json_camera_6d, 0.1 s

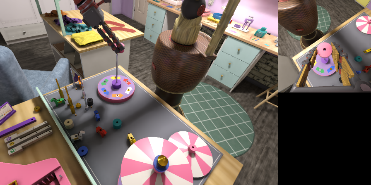R -96 -216 666, 52 56 65, 12 70 -70, 43. Camera 618, 12 -71 -70
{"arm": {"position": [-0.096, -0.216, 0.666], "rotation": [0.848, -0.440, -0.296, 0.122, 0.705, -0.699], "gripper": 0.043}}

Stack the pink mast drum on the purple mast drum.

{"arm": {"position": [-0.106, -0.215, 0.674], "rotation": [0.849, -0.439, -0.295, 0.123, 0.706, -0.697], "gripper": 0.037}}
